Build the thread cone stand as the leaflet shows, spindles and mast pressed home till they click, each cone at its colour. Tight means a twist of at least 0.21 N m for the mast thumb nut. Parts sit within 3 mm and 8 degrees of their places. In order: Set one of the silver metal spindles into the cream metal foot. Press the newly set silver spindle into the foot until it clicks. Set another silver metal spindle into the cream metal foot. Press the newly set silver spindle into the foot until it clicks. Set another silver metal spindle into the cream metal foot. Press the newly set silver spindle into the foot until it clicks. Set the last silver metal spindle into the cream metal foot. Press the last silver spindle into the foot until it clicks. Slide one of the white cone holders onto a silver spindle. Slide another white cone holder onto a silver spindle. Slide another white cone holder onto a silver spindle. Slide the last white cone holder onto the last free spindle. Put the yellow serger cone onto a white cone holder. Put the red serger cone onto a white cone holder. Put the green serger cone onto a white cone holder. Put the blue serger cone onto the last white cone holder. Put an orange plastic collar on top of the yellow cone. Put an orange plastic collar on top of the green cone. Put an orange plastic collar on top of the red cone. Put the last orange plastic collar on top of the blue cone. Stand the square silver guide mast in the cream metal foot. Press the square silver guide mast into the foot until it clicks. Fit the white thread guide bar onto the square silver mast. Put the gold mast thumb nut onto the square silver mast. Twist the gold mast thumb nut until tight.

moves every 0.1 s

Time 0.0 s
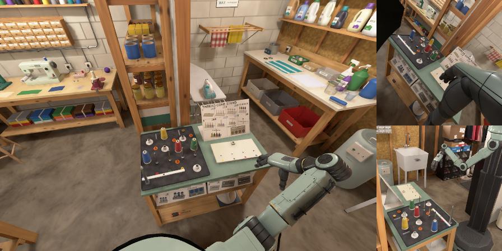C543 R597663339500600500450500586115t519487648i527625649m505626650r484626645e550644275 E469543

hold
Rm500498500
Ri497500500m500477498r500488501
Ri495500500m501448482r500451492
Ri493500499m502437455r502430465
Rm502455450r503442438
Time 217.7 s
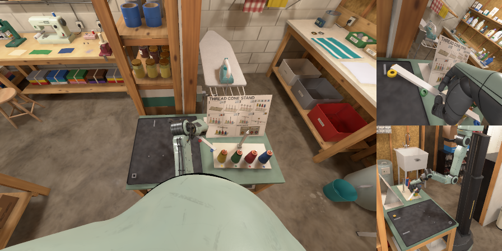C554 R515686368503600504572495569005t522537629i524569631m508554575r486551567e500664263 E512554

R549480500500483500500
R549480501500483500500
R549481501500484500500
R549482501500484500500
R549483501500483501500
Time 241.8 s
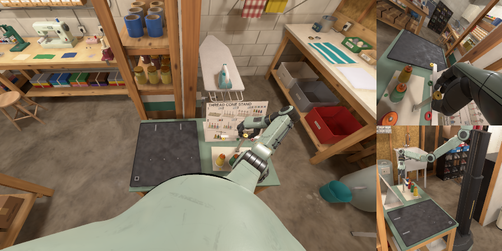C554 R586689368501600500408501538028t519533649i531579650m508580650r487548580e556630300 E512554

R500499500500476500500
R500499500499487500500
R500499500499496500500
hold
hold
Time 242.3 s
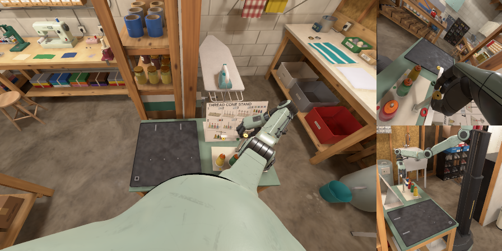C554 R587689368500600500401500516028t519533649i531579650m508580650r487548580e559621306 E512554

hold
hold
R499500500
hold
hold
R499501500500501500500i500499500
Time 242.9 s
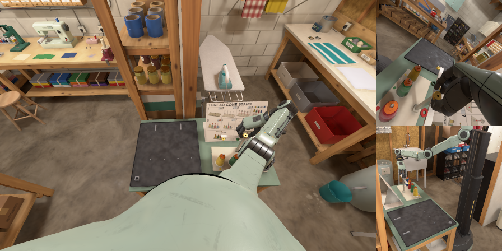C554 R586689368500600500401500516028t519533649i531579650m508580650r487548580e559622306 E512554

R499501500500503500500i500496500m500496500
R500502500500504500500i500495500m500495500
R500502500500505500500m500495500
R499501500500515500500t500504499i499500499m500501499
R500500499500525500500t501509498i499499499m500500499r500500497
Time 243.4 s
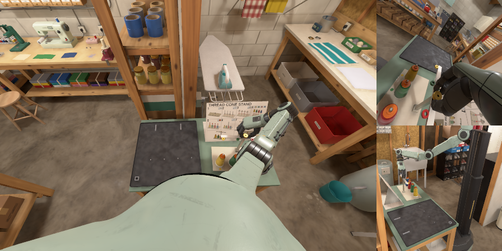C554 R586690368500600500403501525023t519532649i531574650m508575650r487548580e557626302 E512554

R500500499501529500500t501514497i499497499m500498499r500500496
R499500499501532500500i499496499m500496499
R498500500501536500500i499495499m499495499r500500497
R498500500501538500500t502511497i499494498m499495498r500500497
R498500500501539501500r500500497
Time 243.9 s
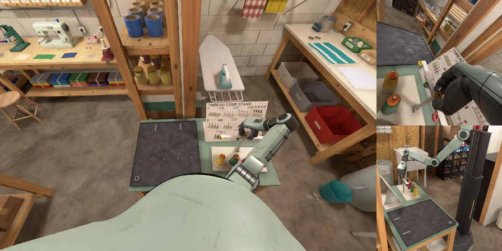C554 R586690368501600500435501576020t518536648i530574649m508575649r487548575e546644288 E512554

R499500500500541500500m500495498r500501497
R499499500500540500500i500495499r500501497
R499499500501538500500
R499499500501536499500r500501497
R499499500500535499500
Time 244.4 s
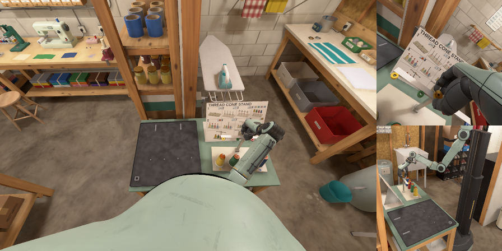C554 R586690368500600500510500599019t518536648i531574650m508576649r487550570e531656277 E512554

R499499500500534500500
R499499500500533499500t503511498r500502499
R499499500500533499500
R499499500500533499500
R499499500500533499500
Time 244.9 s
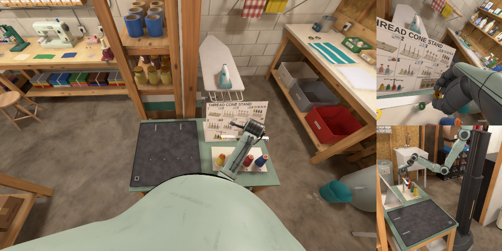C554 R586690368500600500568500574019t519537648i531574650m508576649r487552568e522659275 E512554

R499500500500533499500
R499500500500534500500
R499499500499536500500
R500500500499537500500t502510497i498493498
R500500500499538500500
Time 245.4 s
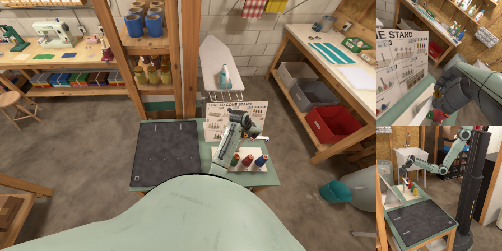C554 R586690368500600501599500516019t520537648i531575650m508576649r487552568e520656284 E512554

R499500499499539500500
R499500499499540500500
R500500499499540500500
R500500499499540500500t500510497
R499499499499528500500
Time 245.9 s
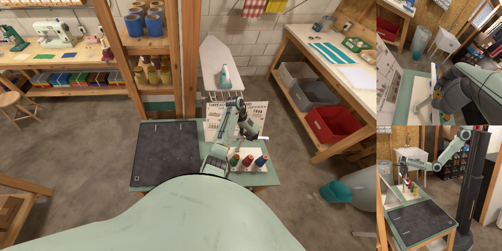C554 R586690368501600501582500443019t520537648i531575650m508575649r487552568e525644302 E512554

R499499499499511500500
hold
hold
R499498499500498501500t499507498i499495498m500497499
R499497500500494501500t500502500i500499500m500499500
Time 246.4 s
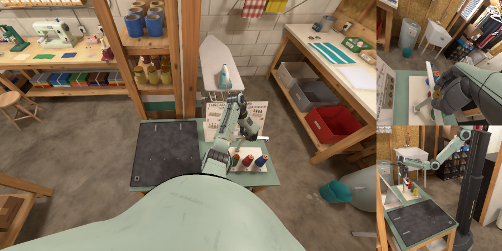C554 R586690368501600500576499435019t520536648i531575650m508575649r487552568e526642305 E512554

R499497500500480500500t500499500i500501500m500501500
R499497499500466500500
R499498499501460500500t500499500m500501500
R500499500501459500500t500499500i500500499m500501500
R500500501501460499500t500498500m500502500
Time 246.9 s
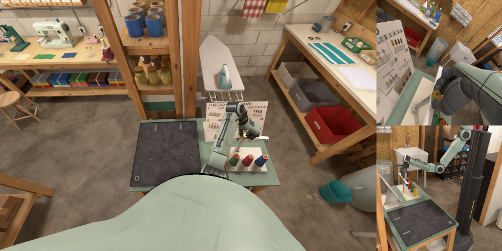C554 R586689368499600499599500488024t520535649i531578650m508576649r487552568e522652291 E512554

R500500501501461499500t500499500
R500499500501463500500i499500500
R500499500501464500500
R500499500501465499500
R500499500501466499500
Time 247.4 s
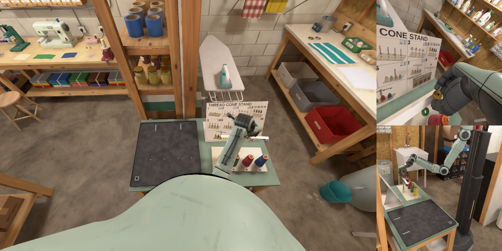C554 R586689368500600499584500555026t520534649i530579650m508578649r487552568e521658278 E512554

R500499500501467500500
R500500500501467501500i501499500
R500499500501467500500
R500499500501467500500
R500500500500466501500m500499499
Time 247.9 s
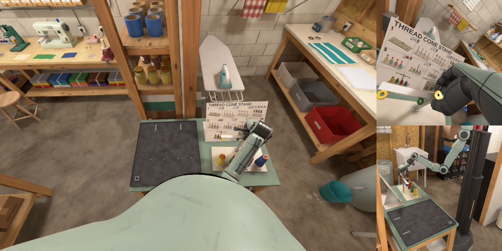C554 R586689368501600500534500594026t520534649i531578650m508579649r487552568e527658275 E512554

R501500500500465501500
R501500500500464501500
R500499500500463501500
R500499500500462500500
R501500500500460500500
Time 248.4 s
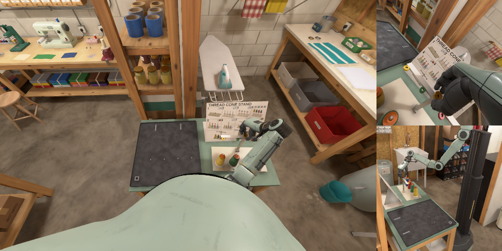C554 R586689368501600500472500596025t520534649i531578650m508578649r487552568e540650282 E512554

R501499501500460501500
R501499501499462501500
R500500501499463500500m500500501
R499499501499466500500
R499499500499470500500
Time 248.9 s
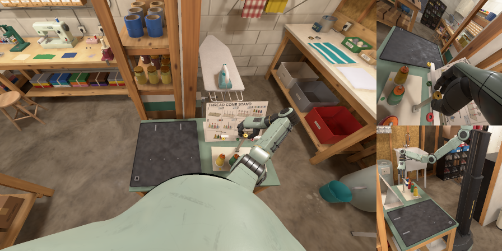C554 R586689368501600500412500547026t521533649i531578650m508578649r487552568e554633297 E512554

R500499500499472500500t499501499
R500499501499476500500
R500499501500487500500t499502499
hold
Rt499502500
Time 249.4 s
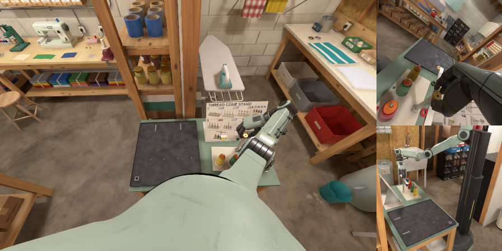C554 R586689368500600501401500516026t520533648i531578650m508578649r487552568e559622305 E512554

Rt499502500
hold
Rt499500500r500497509
R500501500499501500500t500499500i500496500m500496500r500496512
R499501500500503500500t500503500i500499500m500499500
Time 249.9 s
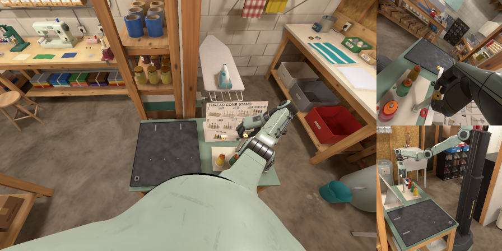C554 R586689368500600500401500517026t519532648i531577650m508577650r487549576e559622306 E512554

R499501500500504500500t501508499i499498499m500498499r500500501
R500502500500504500500t501512497i499497498m500497498r500500496
R500502500500512500500t501512497i499496499
R499501500500523500500t501512497i500496499m500496499r500500497
R498501499500528500500r500500497
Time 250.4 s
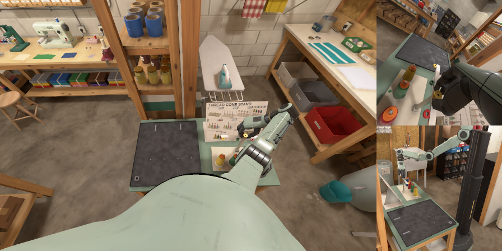C554 R586690368500600500407500537020t519536648i530575649m508575648r487548575e556629300 E512554

R498501499500530500500r500501497
R498501500501534500500r500501497
R499501500501538500500r500501497
R498501500501540501500
R498501500501541500500t503511498r500501497
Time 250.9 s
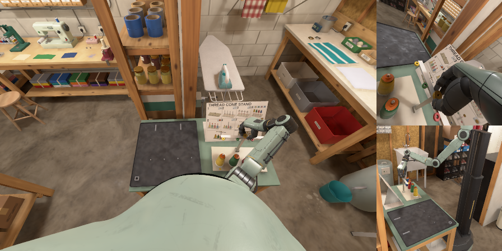C554 R587690368500600500450500586020t518536648i531574649m508575649r487550570e545646286 E512554

R498500500500540500500
R498500500500538500500
R499501500501537500500r500502499
R498501500501536500500
R498500500500535499500
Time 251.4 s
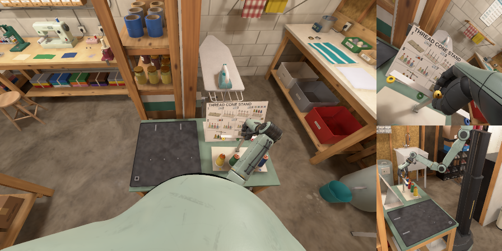C554 R587690368499600500520500598020t519536648i531574649m508575649r487552567e530656276 E512554

R499501500500533499500
R499501500500533500500
R499500500500533500500
R499500500500533499500
R499501500500533499500
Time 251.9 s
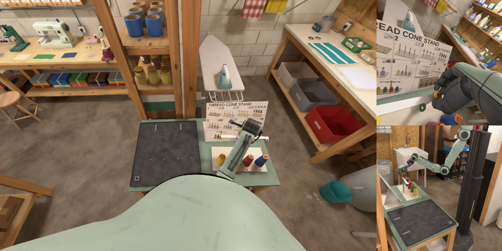C554 R586690368500600500574500568020t520537648i531575649m508576649r487552567e522659275 E512554

R499501501500534499500
R499500501499535500500
R499500500499535500500
R500501500499536500500
R500501500500539500500t501508498i498494499m500494498
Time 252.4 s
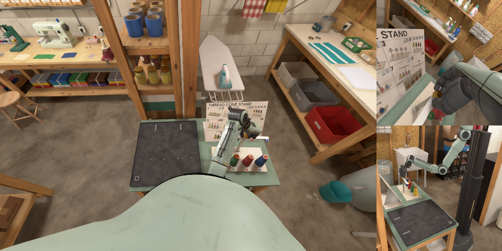C554 R586690368500600501600500508020t520537648i531575649m508576649r487552567e521655286 E512554

R499501500499540500500
R500501500499540500500
R500501500499541500500
R499500500499534500500
R499500499499518500500
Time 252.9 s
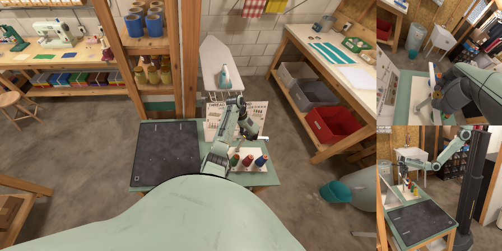C554 R586690368501600501579500439020t520536648i530575650m508575649r487552567e526643304 E512554

hold
hold
hold
R500499500500498501500t500506498i500497499m500498499
R500498500500494501500t500501500i500499500m500499500
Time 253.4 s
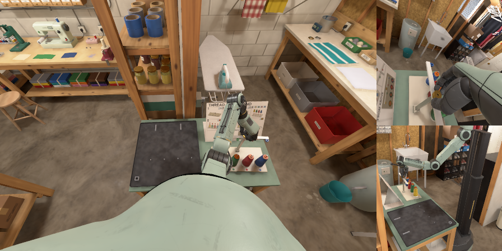C554 R586690368501600500576499435020t521536648i530575650m508574649r487552567e527642305 E512554

R499498500500481500500t500499500i500501500m500501500
R499499500500466500500
R500499500500460500500t499499500i500501500m500501500
R500499500500460499500m500501500
R500500501501461499500t499498500i500500499m500502500
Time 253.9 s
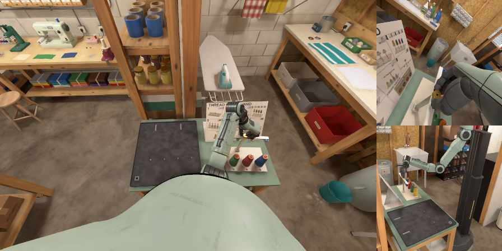C554 R587689368500600499598500482024t521535649i531578650m508576649r487552567e522652291 E512554

R500500500501462500500t500499500
R500500500501464500500i499501500
R500500500501465500500
R500500499501466500500
R500500500501467500500
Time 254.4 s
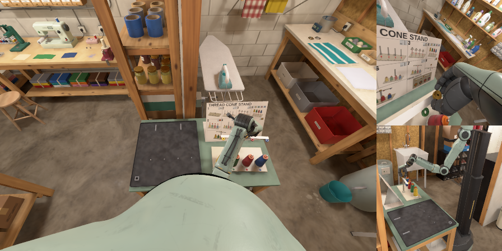C554 R586689368500600499583500555026t521533649i530579650m508578649r487552567e521658277 E512554

R500500501501467500500
R500500500500467500500
R500500499500467500500
R500500500500467501500
R501500500500467501500
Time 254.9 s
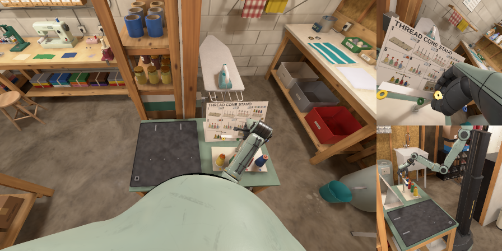C554 R586689368501600499534500594026t521533649i530579650m508578649r487552567e527657275 E512554

R501500500500465501500
R500501500500464501500i501500500r500498504
R500500500500463501500t499499500m500501500r500497508
R501500500499461501500r500497508
R501500500499460501500r500499506
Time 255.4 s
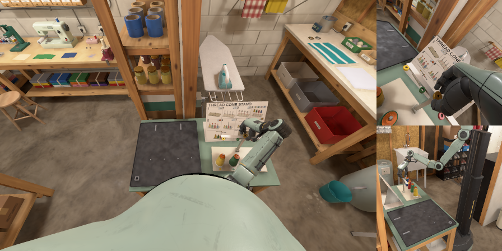C554 R586689368501600500472500596027t520533649i531579650m508579649r487549573e541650283 E512554

R501499500499461501500
R500499500499462501500r500500501
R499499500499463501500
R499499500499466501500
R500499500499469500500
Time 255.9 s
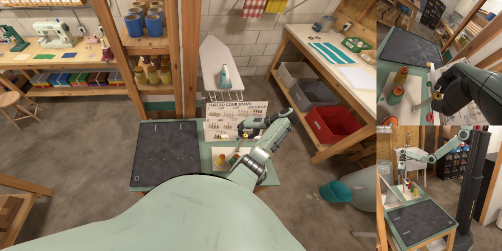C554 R586689368500600501412500548028t520532649i531579650m508579649r487549577e554633297 E512554

R500499500499471500500t500501500
R500500500499477500500
R500499501500488500500
hold
hold
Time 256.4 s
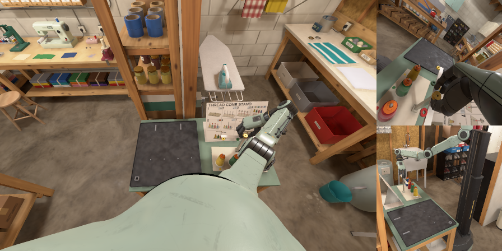C554 R586689368500600501401500516028t520532649i531579650m508579649r487549577e559621306 E512554

hold
R500501500499501500500i500497500m500498501r500500503
R499502500500503500500i500495500m500496501
R499502500500504500500m500495500
R500502499500505500500t500504499i500500499m500500499
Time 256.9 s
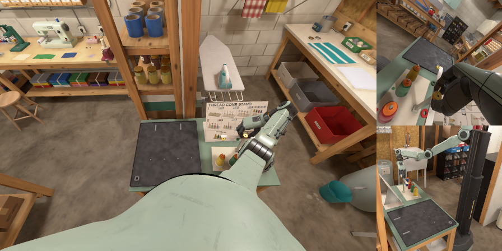C554 R586690368500600500402500520024t520532649i531575650m508575650r487549580e559623305 E512554

R500500499500514500500t500509498i500500499m500500498r500500497
R500500499500524500500t501513497i499497499m500498498
R499500500500529500500t502513497r500500496
R498500500501531500500i499495499m500496499r500500497
R498500500501535500500r500500497
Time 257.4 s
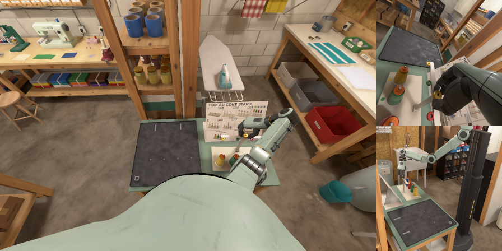C554 R586690368500600500416501554021t519535648i530575649m508575648r487549576e552637294 E512554

R498500500500538500500t502512497r500500497
R498500500500540500500r500501497
R498500500501540500500r500501497
R498499500501540500500r500501497
R498499500501538500500
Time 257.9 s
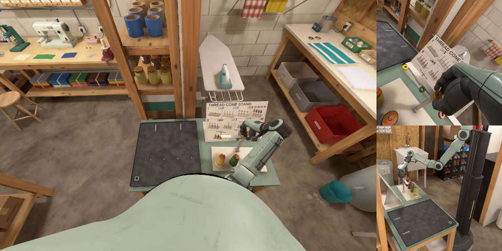C554 R586690368500600500482500598020t518536648i530575649m508575649r487550570e537652280 E512554

R498500500501536499500r500501497
R498499500500535499500
R499499500500534500500
R499499501500533500500
R498499501500533499500
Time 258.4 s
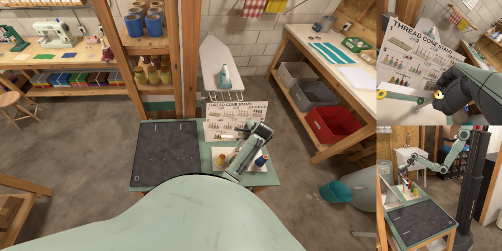C554 R587690368499600500546500589020t518536648i530575650m508576649r487551568e526658275 E512554

R499499501500533499500
R499499500500533499500
R499499501500533499500
R499500501500533500500t503510498i499494498m500495498r500501500
R499499501499534500500
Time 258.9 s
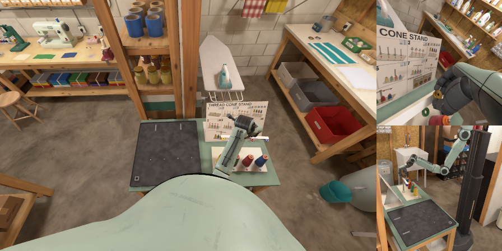C554 R587690368500600501590500544020t518537648i530575650m508576649r487551568e521658278 E512554

R499499501499535500500
R499500501499537500500
R499499501499539500500
R500499501499541500500
R500500501499541500500
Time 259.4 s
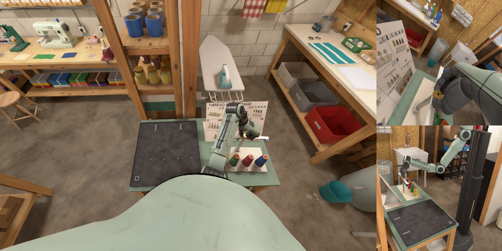C554 R587690368500600501597500474020t519537648i531576649m508576649r487552568e523650294 E512554

R499500500499541500500
R499499500499532500500
R500499500499515500500
hold
hold
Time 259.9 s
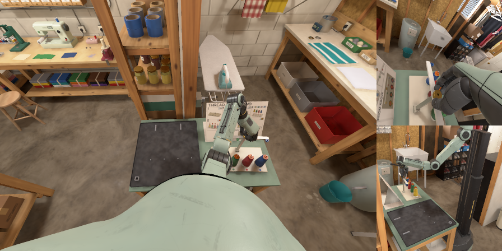C554 R586690368501600500576500435020t520537648i531576649m508575649r487552568e526642305 E512554

hold
R500498500500498500500t500505498i500497499m500498499
R500497500500494500500t499500500i500499500m500501500
R499497500500481500500i500501500
R499498499500467500500t500499500m500501500
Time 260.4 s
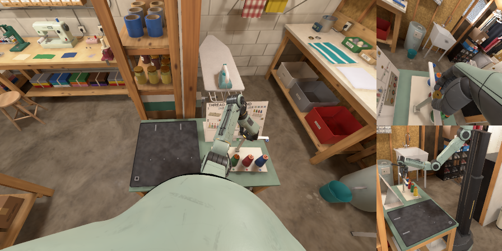C554 R586689368500600500581500441022t519535648i531576650m508576649r487552568e525644302 E512554

R499499499500461500500i500501500m500501500
R500499499500460500500t500499500i500501500m500501500
R500500500500460499500t500499500
R500501500501462499500
R500501500501464500500r500500501
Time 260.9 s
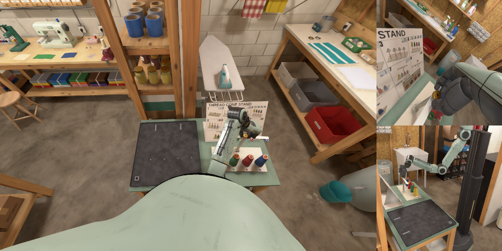C554 R586689368500600499598500518025t519534648i531578650m508578649r487552568e520656284 E512554

R500500499501465500500t500499500r500499502
R500500500501466500500
R500500500501467500500
R500500500500467500500
R500501500500467501500
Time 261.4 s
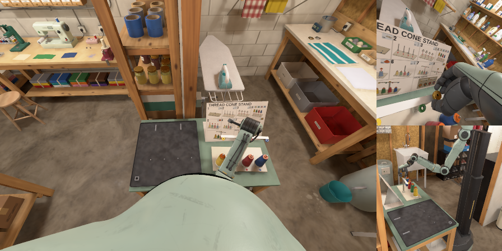C554 R586689368501600499566500575026t519533648i531578650m508578649r487551569e522659275 E512554

R500500500501467501500
R500500500501467501500m500499500
R500501500500467501500
R500501500500466501500
R500500500500464501500
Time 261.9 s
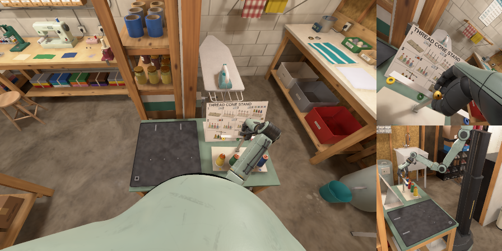C554 R586689368501600500508500600026t519533648i531578650m508578649r487551569e532656277 E512554

R500500500499463501500
R501500500499461501500
R500500500500460501500
R500500500500461501500
R500500500499462500500
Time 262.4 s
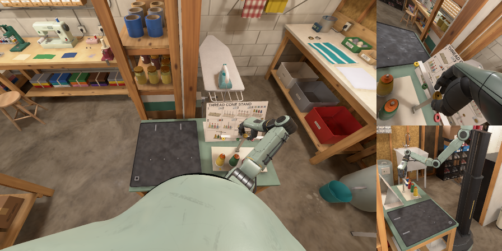C554 R586689368501600501445500583026t520533649i531578650m508577649r487551569e547644288 E512554

R500499500499463500500
R499499500499466501500
R499499500499469501500
R500499500499471500500t500501500
R500499501499476500500
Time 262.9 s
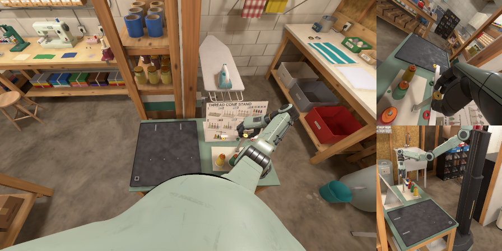C554 R586689368500600501404500527027t520532649i531578650m508577649r487551569e557626302 E512554

R499499501499488500500
R499499500499497499500
hold
hold
Rt500502499
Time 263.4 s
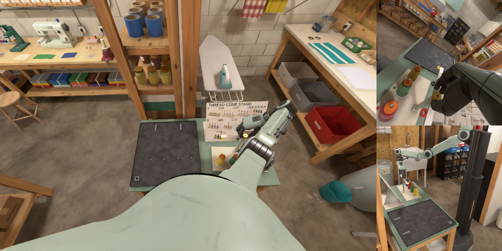C554 R586689368501600500401501516027t519532649i531578650m508577649r487551569e559622306 E512554

R500500500t500502500m500500501r500498510
R500501500500501500500t500501500i500496500m500497501
R500501500500502500500t500503500i500499500m500501500
R500501499500503500500t501507499i499498500m500499499r500500501
R499501500500505500500t501512497i499497499m500497498r500500496
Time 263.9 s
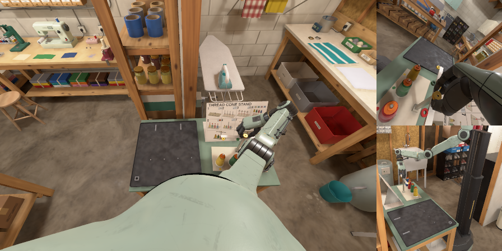C554 R587690368501600500402501519024t519534649i531576650m508577649r487549579e559623305 E512554

R499502500500513501500t501512497
R499501500500523501500t501513497i500495499m500495499r500500496
R498500499500528500500r500500497
R498501499500530500500r500500497
R498501500501534500500t502512497r500501497
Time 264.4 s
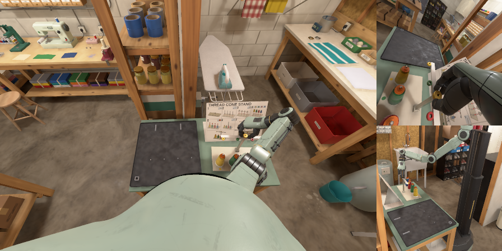C554 R587690368500600500415501552020t518536648i531574650m508575649r487549573e553636295 E512554

R498501500501538500500t503512497r500501497
R498501500501540500500
R498501500500540500500r500501497
R498500500500540500500
R498500500501539500500
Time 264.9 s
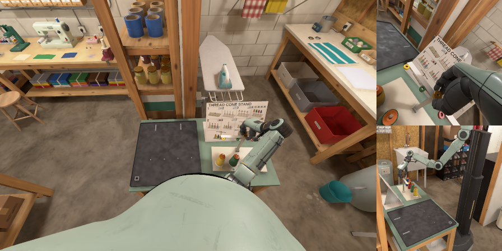C554 R587690368500600499471501596020t519536648i531574650m508575649r487550569e538651281 E512554

R498500500501537500500r500501499
R498500500501535500500
R498500500500534500500
R498500500500534499500
R499500500500533499500
